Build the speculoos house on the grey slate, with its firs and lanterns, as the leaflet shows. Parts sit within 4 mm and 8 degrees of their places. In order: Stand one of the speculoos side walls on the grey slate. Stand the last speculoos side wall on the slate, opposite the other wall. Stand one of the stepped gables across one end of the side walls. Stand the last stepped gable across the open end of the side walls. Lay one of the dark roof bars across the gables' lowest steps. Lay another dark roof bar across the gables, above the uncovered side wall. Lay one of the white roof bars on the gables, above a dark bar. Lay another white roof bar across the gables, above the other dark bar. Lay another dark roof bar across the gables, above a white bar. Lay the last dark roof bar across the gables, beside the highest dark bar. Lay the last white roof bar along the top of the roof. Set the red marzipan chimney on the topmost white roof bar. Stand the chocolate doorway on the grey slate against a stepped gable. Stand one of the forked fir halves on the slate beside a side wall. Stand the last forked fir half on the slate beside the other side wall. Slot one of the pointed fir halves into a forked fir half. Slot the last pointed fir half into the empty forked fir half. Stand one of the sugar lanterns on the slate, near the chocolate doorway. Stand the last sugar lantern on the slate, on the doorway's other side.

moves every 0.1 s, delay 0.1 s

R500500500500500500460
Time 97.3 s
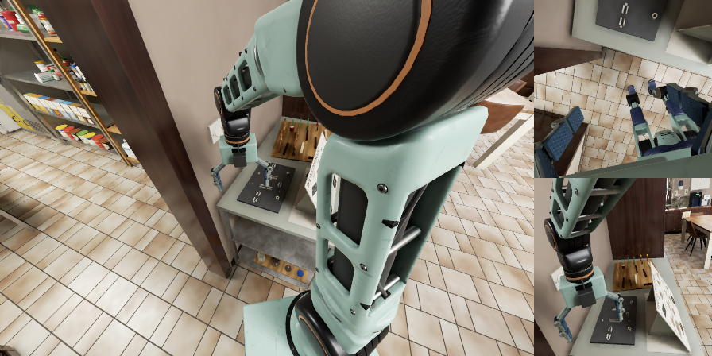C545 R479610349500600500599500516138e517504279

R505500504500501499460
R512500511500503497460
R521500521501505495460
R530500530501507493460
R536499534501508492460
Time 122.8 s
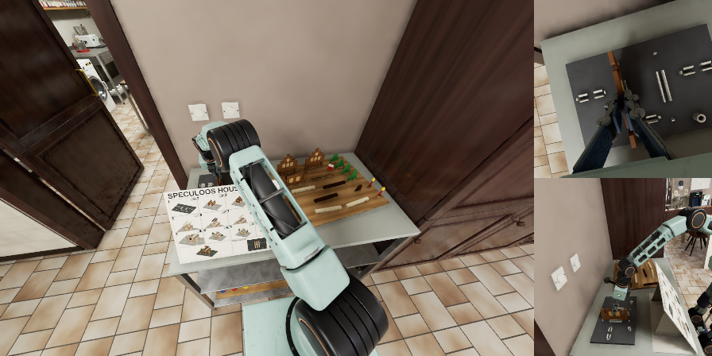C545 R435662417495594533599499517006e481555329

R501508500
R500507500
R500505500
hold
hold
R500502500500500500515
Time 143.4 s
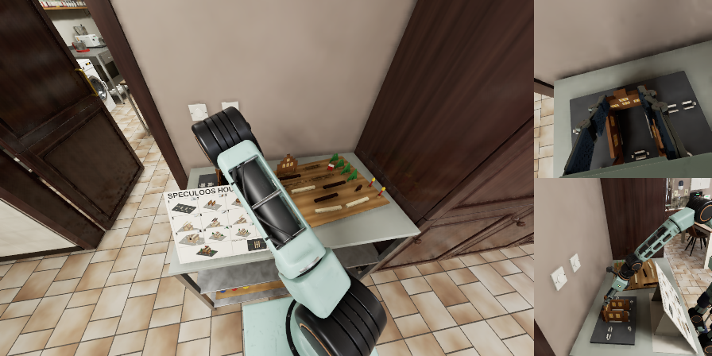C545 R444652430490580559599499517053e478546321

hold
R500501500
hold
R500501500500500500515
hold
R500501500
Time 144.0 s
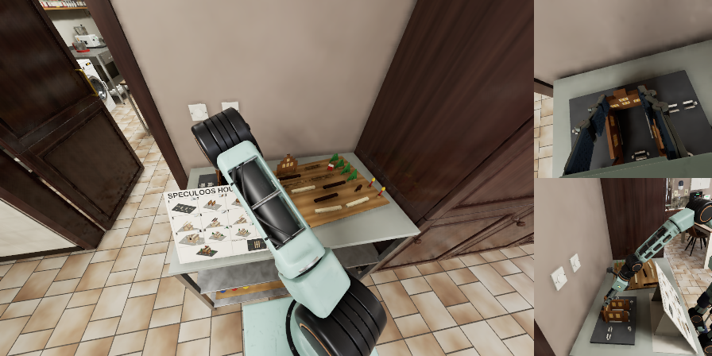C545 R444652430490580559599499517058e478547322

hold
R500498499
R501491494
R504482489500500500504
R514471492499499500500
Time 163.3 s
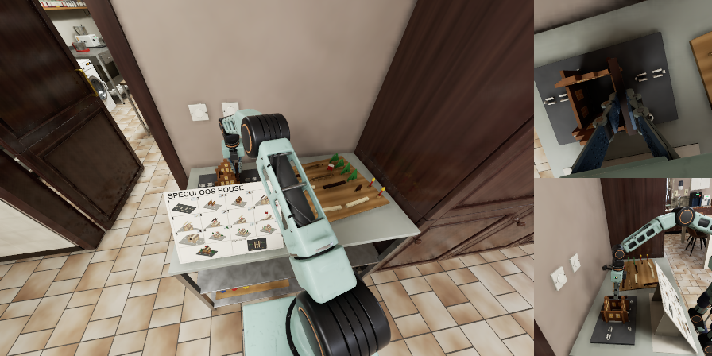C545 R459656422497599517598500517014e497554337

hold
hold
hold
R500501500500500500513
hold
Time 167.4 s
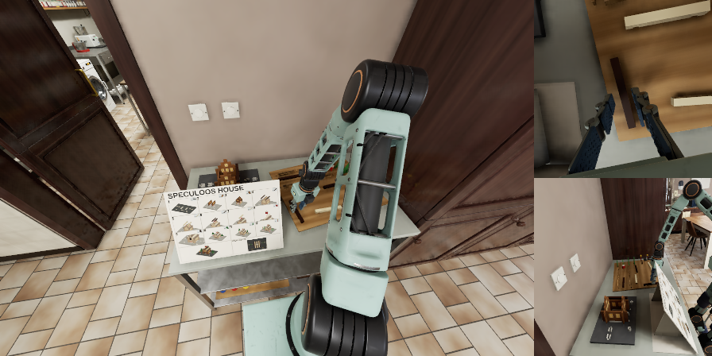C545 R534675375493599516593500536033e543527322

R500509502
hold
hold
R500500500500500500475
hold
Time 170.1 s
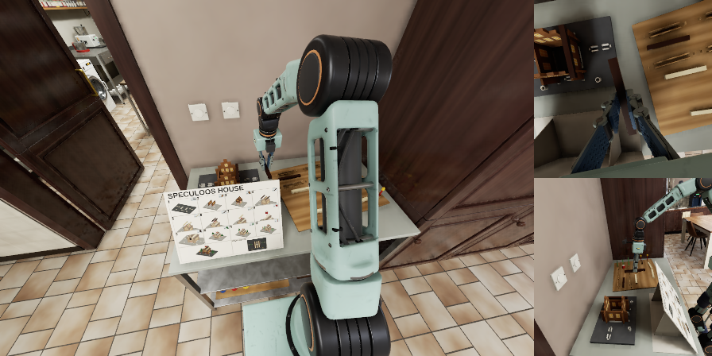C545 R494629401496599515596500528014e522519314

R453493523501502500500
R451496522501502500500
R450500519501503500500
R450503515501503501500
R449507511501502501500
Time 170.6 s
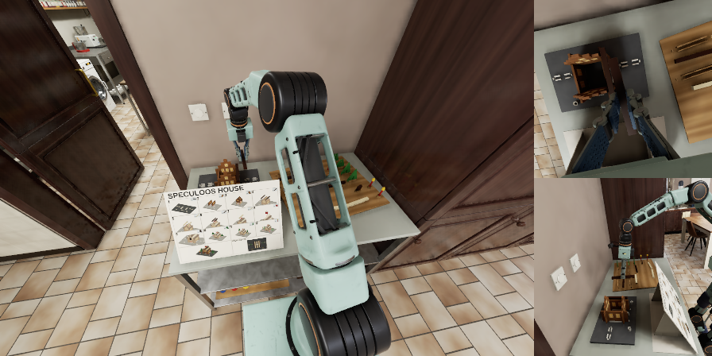C545 R468626412497599516597499523014e508531324

R449512509500502501500
R450517507500502500500
R451521505501502500500
R454527504501502500500
R461532504501502501500
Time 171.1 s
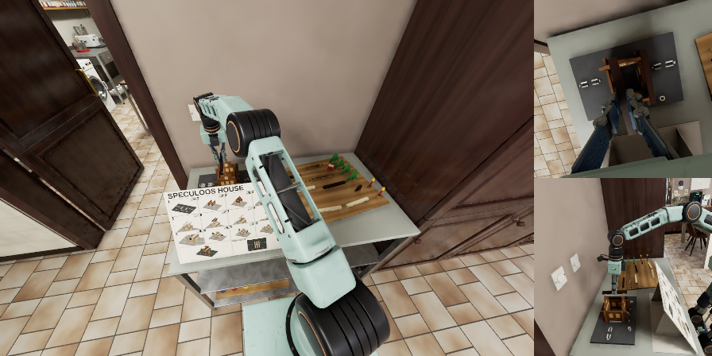C545 R441635416498599516598499519014e491549332

R474533503
R485529502
R493519501
R498511501
R500505500500501500500
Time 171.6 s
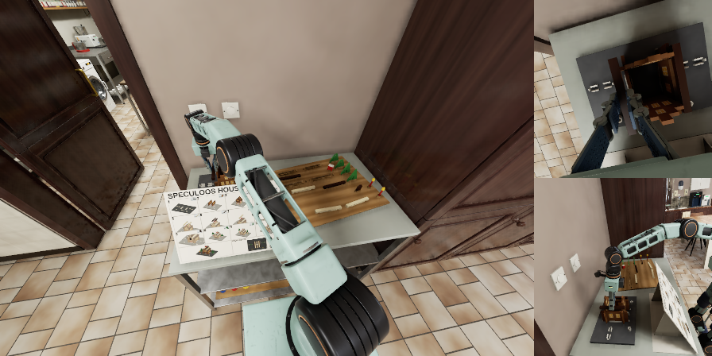C545 R430649417497599516598500518014e482566334

hold
R500500500500500500500
hold
hold
R503504500
R505509500
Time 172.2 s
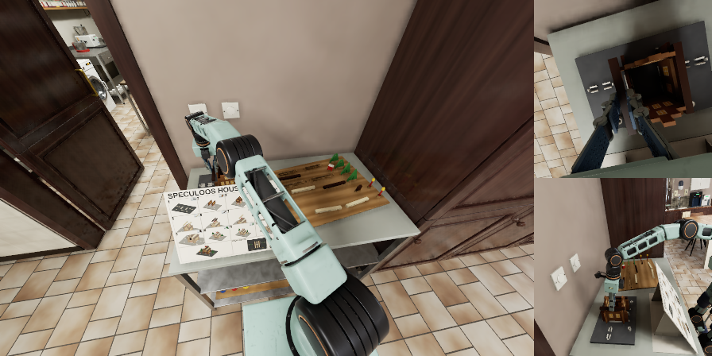C545 R431650417497599516599500517014e482566335

R504511501
R501510501
R500509500
R500507500501499500500
R500506500
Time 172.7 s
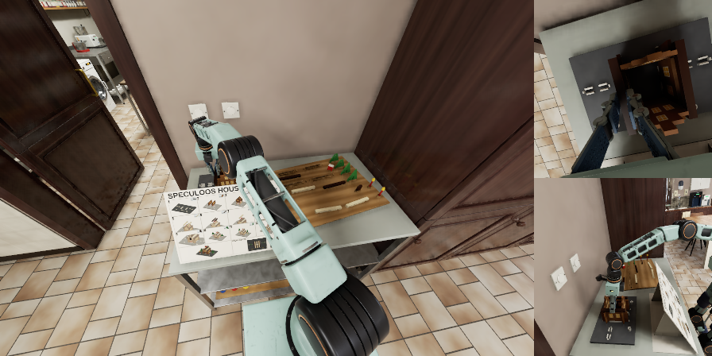C545 R432656418498599516599500517014e482567335

R500505500
R500504500
hold
hold
R500501500500501500513
hold
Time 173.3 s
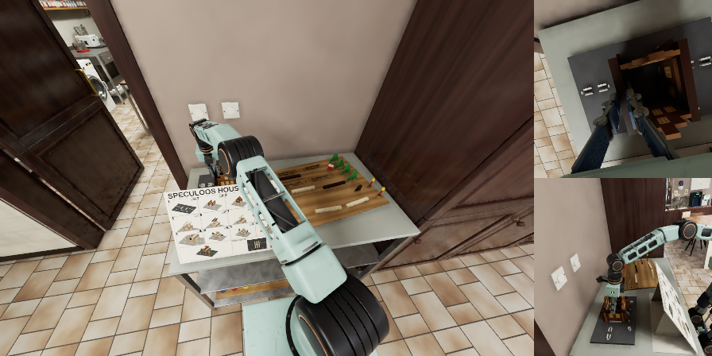C545 R432657418497599517598500518014e482568335

R500501500500500500500
hold
hold
hold
R500496499
R501488498
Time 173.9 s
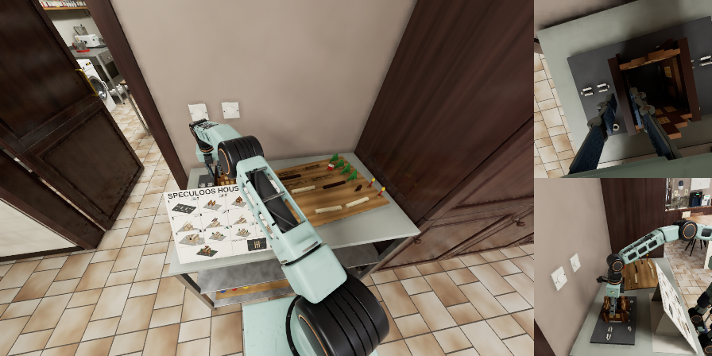C545 R432658418497599517599500517027e482568335

R506484499500501500500
R515487500500503500500
R523492501500505500506
R529494501500507500500
R537495501500508500500
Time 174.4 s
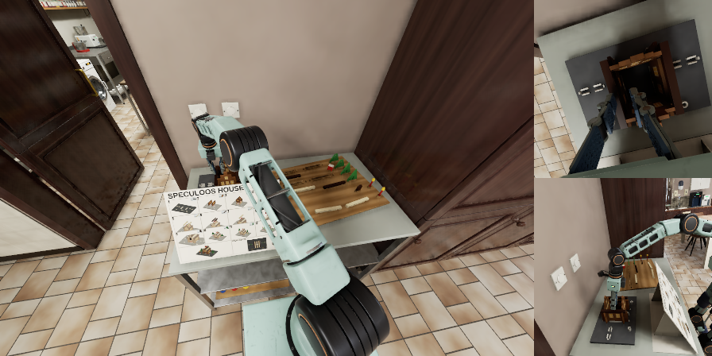C545 R438652417498598517599500513027e486559334

R546494501499510500500
R553493502499512500500
R554494503500512500500
R555494502500512500500e526480498
R554493502499512499500e525484498
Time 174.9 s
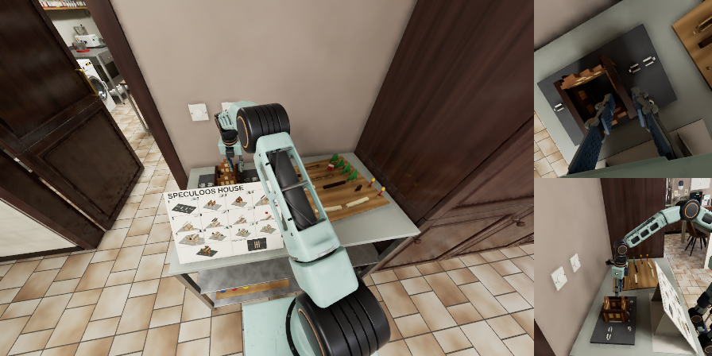C545 R463648418501598518600500494033e497546333

R554494501499512499500
R555495500500512499500
R555496500500512500500
R554497498500512500500
R555500497499512499500
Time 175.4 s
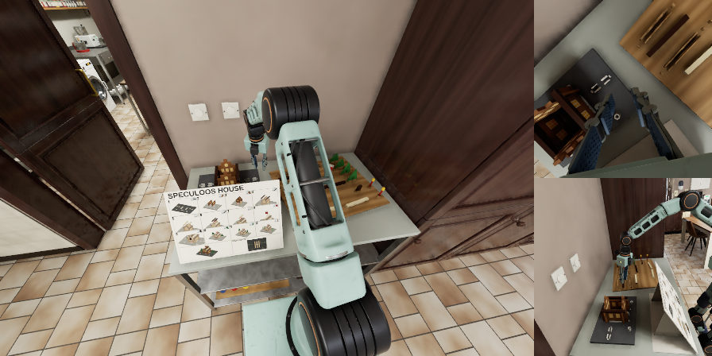C545 R492645419505598517596500471033e510538331

R554500496499511500500
R554502494500512500500
R554503492500512499500
R554504491500512499500
R553506490500511500500
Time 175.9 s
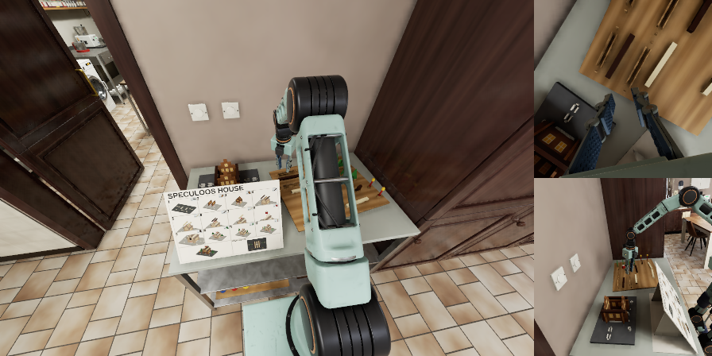C545 R522646416509598515587500451033e520533329

R553507489500511500500
R553508487500512500500
R551510486500512500500
R552511485499511499500
R551512484499511499500
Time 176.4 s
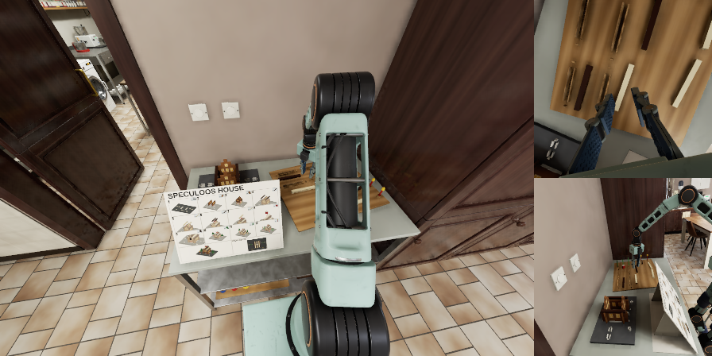C545 R551650410511599513574500433033e531532329

R549512484500511500500
R550513483500511500500
R550513482500511500500
R550514482500511499500
R550513483500511499500
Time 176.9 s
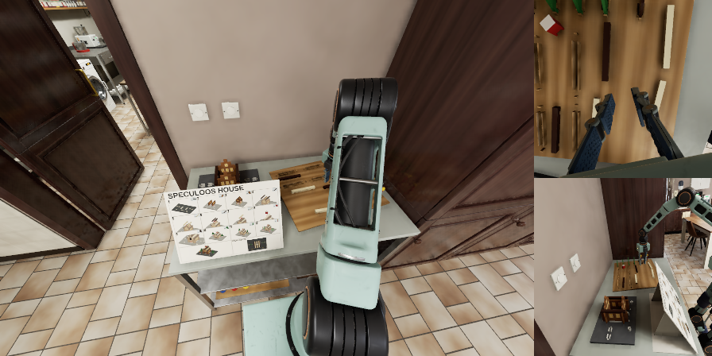C545 R578657401514599509559500419033e542535329

R550514482500511500500
R550514482500511500500
R544513485500510499500
R535513488500508499500
R524512492500505500500
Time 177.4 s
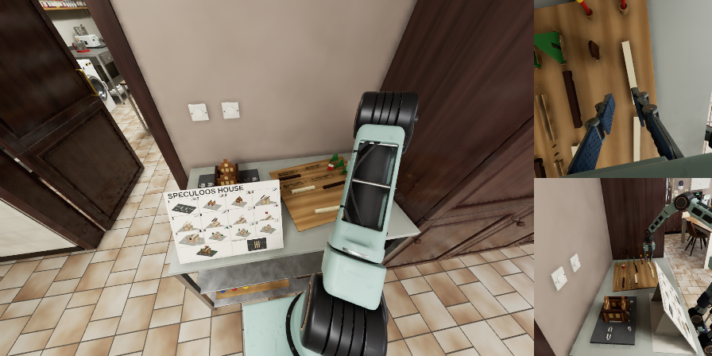C545 R604664391516599506541499409033e554541330

R514510496
R505506499
R502502500501501499500
hold
R500500500500500500500
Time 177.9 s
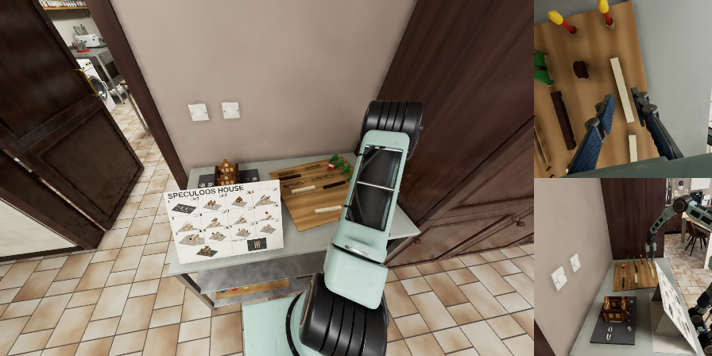C545 R612669389516599506536499407033e559544331

hold
hold
R500508500
R500515500
R502520501
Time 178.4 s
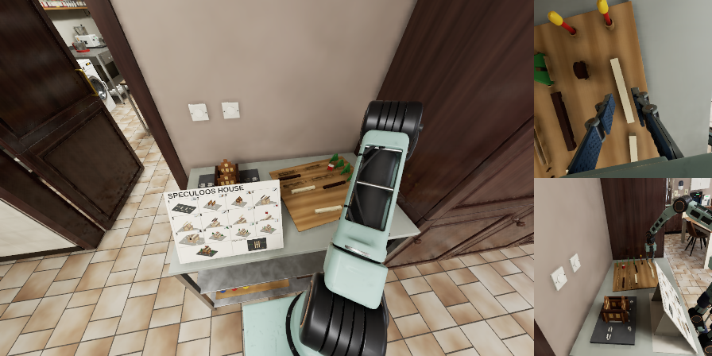C545 R612670389516599506536499407033e559545332

R503518502
R502514501
R501509501
hold
hold
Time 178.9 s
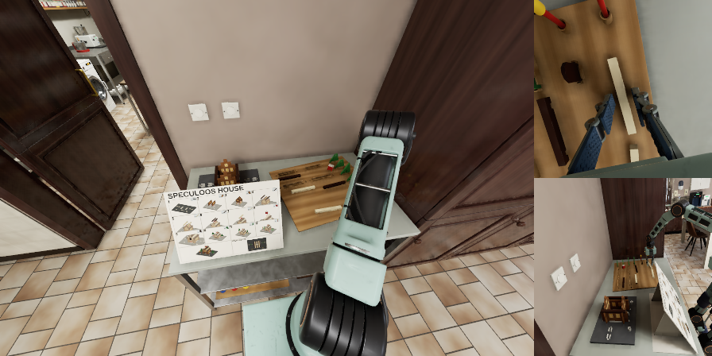C545 R613678390516599505536499407033e561551334

hold
R500500500500499500475
hold
hold
hold
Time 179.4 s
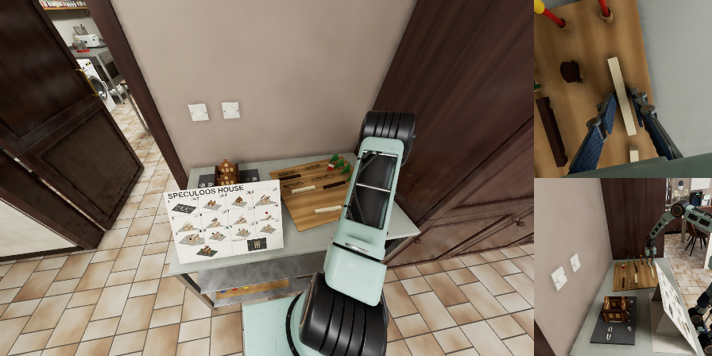C545 R613679390516599506537499407024e561551334

hold
hold
hold
hold
R497490500
R491481502500498500500e496484492
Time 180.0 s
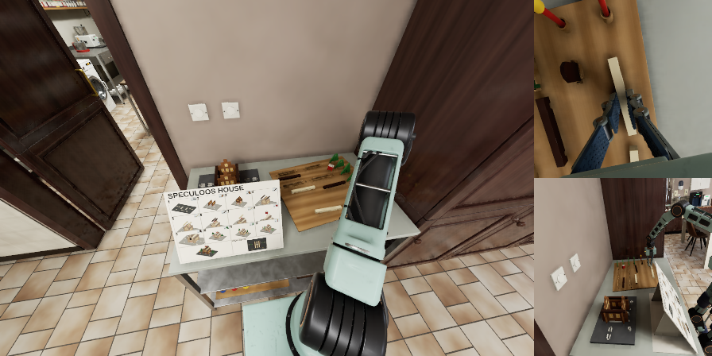C545 R613678390516599506537499407014e561551334

R475477505500494500500e488479492
R460479508500490500500
R451483511500488500500
R449487511499487500500
R448490511499487501500
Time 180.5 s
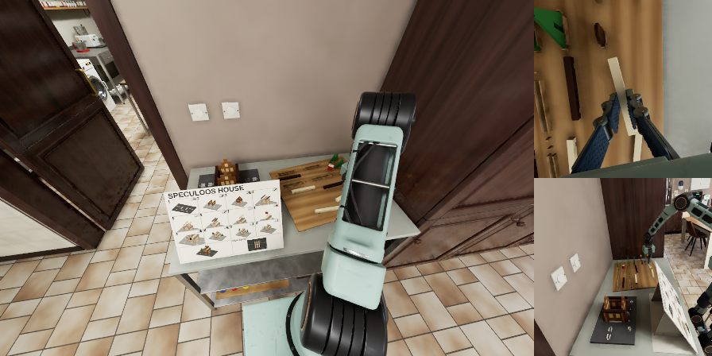C545 R594667394515598509551500414014e553540331

R448490511500487501500
R448491511500487500500
R448491511500487500500
R447491511499487501500
R447490511499487501500
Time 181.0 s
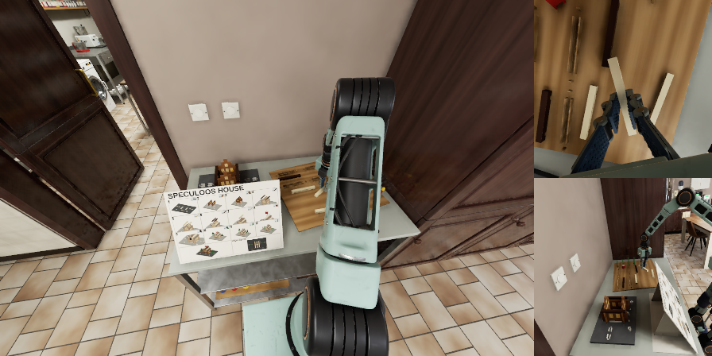C545 R566662399513598512571500429014e540534329

R448490511500487500500
R448490511500487500500
R447490510500487500500
R448491511500487501500
R448491511500487501500
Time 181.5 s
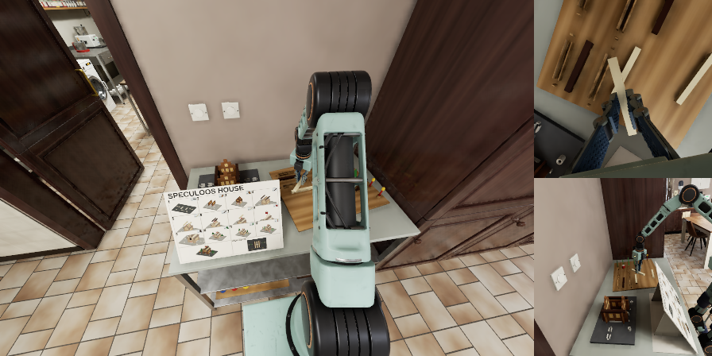C545 R537657405509599514586499449014e528531328

R448490511500487500500
R447490510500487500500
R447490511500487500500
R449491511500487500500
R447490511500487501500
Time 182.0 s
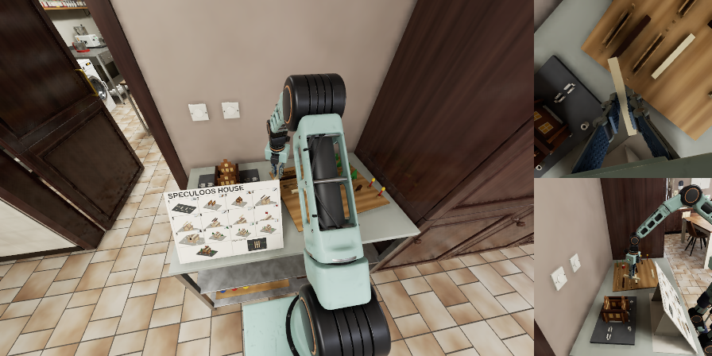C545 R509652411505599516596499472014e518533328

R447491510500487501500
R448491511501487500500
R447490511501487500500
R448490511500487501500
R448491511500487501500
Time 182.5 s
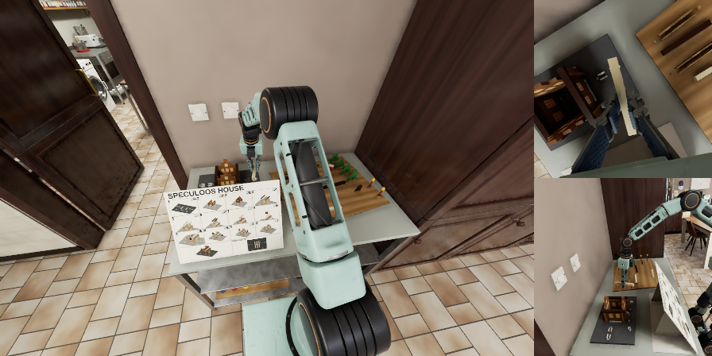C545 R480646417501599516600499496014e508538331

R450492510501487500500
R457495509501489500500
R466498507500492501500
R480503505500495501500
R491505502
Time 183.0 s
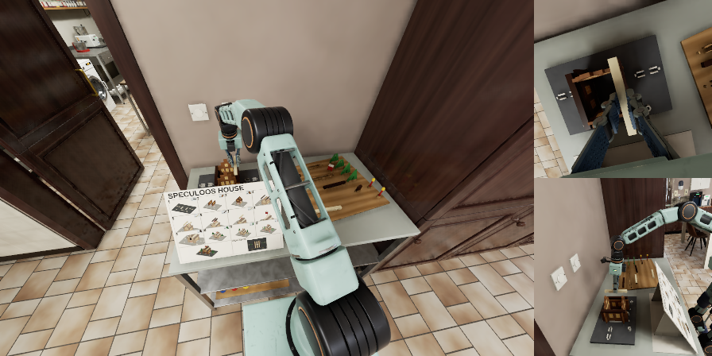C545 R457644421498599516599500516014e498549335

R496503500501499500500
hold
R500500500
hold
R500501500
R498504500
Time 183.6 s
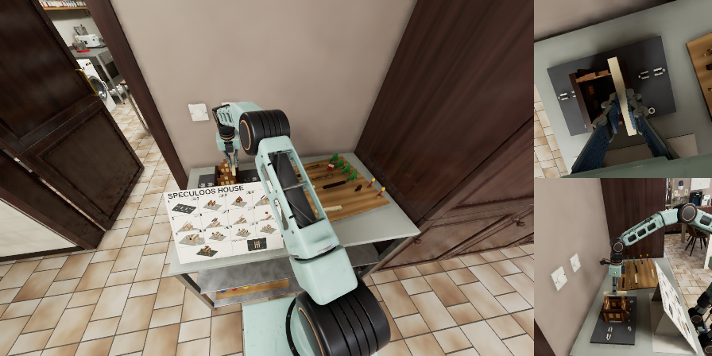C545 R456645422498599517599500517014e496551335

R497509499
R497511500
R499511500
R500509500
R500508500
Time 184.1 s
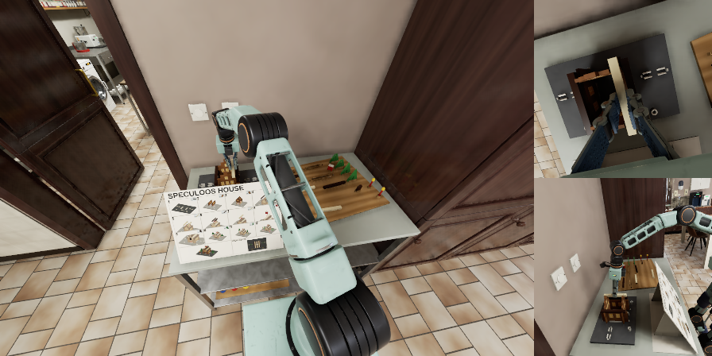C545 R455649422498599516599499517014e495553336

R500507500
R500506500
hold
hold
R500501500499500500500
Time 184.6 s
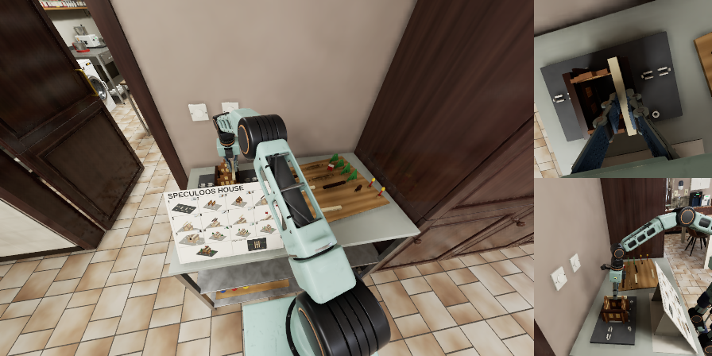C545 R455652422498599517599500517014e495554337

hold
hold
R500501500500500500513
hold
hold
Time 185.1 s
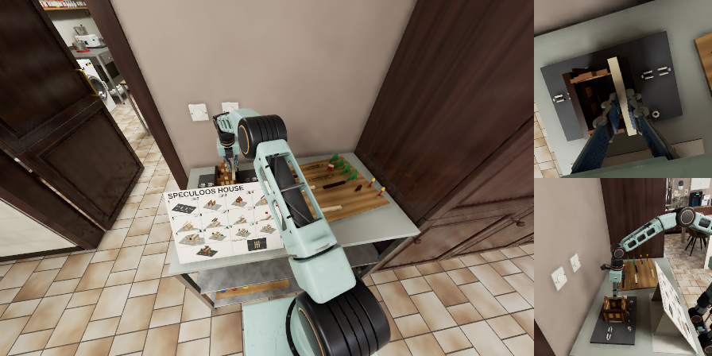C545 R455652422498599516599500517014e495554337

hold
R501498500
R502489499
R506480497500502500506
R523481496500509500500e514480494
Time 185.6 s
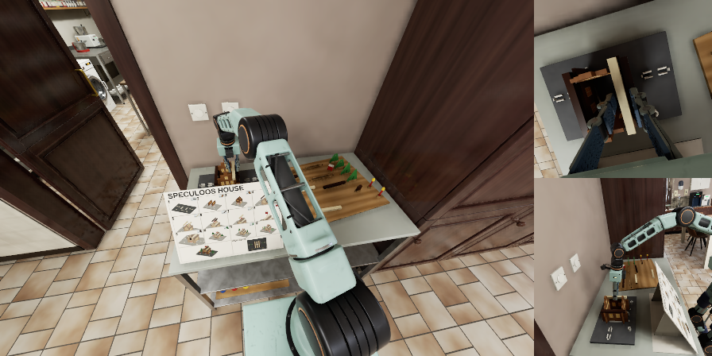C545 R455651421498599516599500517027e496554336

R541491495500515500500
R550500495500518500500
R551506494499519500500
R552510493499519500500
R553511493500519500500
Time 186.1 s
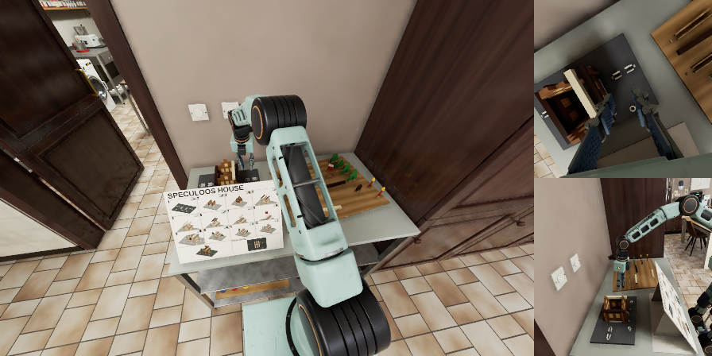C545 R476647419502599517600500490033e504542333

R553510491500519500500
R551510489500519500500
R552511487500519499500
R552510484499519499500
R551510481499519500500
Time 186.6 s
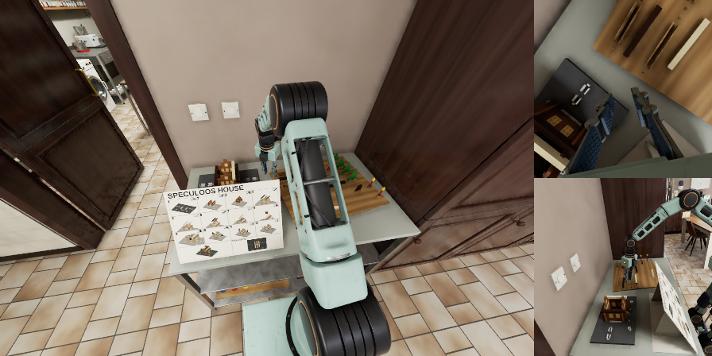C545 R504653413507599515590500456033e512536330

R550510480500519500500
R550510478500519500500
R548509476500518499500
R549509474500519499500
R548509472500519500500
